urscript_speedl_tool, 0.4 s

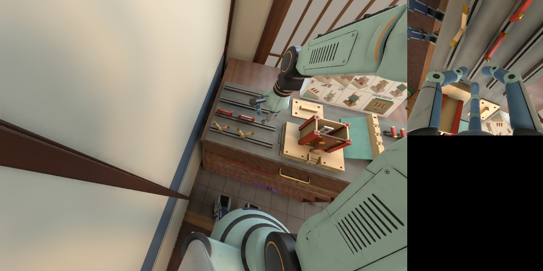R 253 519 326, 0 100 -2, 30 2 95, 31, tips 0 -24 147, 20 12 147, -21 12 147. Base. Camera 641, 0 91 42, 100 0 0

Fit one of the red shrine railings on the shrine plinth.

speedl(in_tool([0.130, 0.059, 0.051, -0.03, 0.00, 0.00]), a=5)
rq_move(199)
set_thumb([0.000, 0.000, 0.000])
set_index([0.000, 0.000, 0.000])
set_middle([0.000, 0.000, 0.000])
set_base([0.000, 0.000, 0.000])
